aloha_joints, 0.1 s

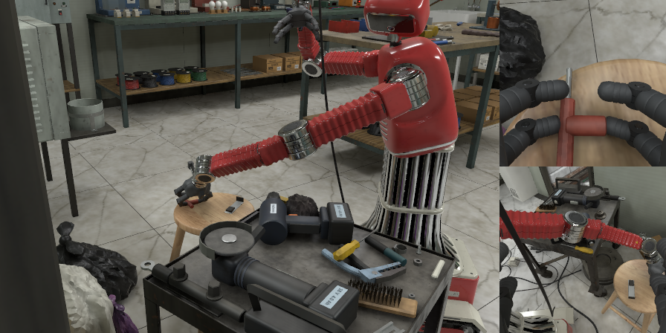R joints 96 34 -29 114 113 -80 91, 465 -32 1041, 0 89 -45, 99 -5 -12, 126, tips 18 -74 147, 18 74 147, -18 74 147, -18 -74 147. L joints 83 20 -86 31 -58 40 -155, 807 177 465, 40 -52 -75, -79 -62 0, 22, tips 18 19 130, 18 -19 131, -18 -26 133, -18 26 133. Torso joints 163. Camera 329 1660 1236, 16 -91 -38, -98 -18 1
[1.449, 0.341, -1.508, 0.534, -1.006, 0.705, -2.711, 0.17, 0.018, 0.019, 0.130, 0.018, -0.019, 0.131, -0.018, -0.026, 0.133, -0.018, 0.026, 0.133, 1.669, 0.588, -0.508, 1.982, 1.964, -1.399, 1.596, 1.00, 0.018, -0.074, 0.147, 0.018, 0.074, 0.147, -0.018, 0.074, 0.147, -0.018, -0.074, 0.147, 0.163]

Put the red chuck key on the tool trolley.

[1.475, 0.386, -1.534, 0.627, -1.029, 0.688, -2.642, 0.18, 0.018, 0.019, 0.130, 0.018, -0.019, 0.130, -0.018, -0.012, 0.129, -0.018, 0.011, 0.129, 1.671, 0.588, -0.508, 1.982, 1.964, -1.399, 1.598, 1.00, 0.018, -0.074, 0.147, 0.018, 0.074, 0.147, -0.018, 0.074, 0.147, -0.018, -0.074, 0.147, 0.163]
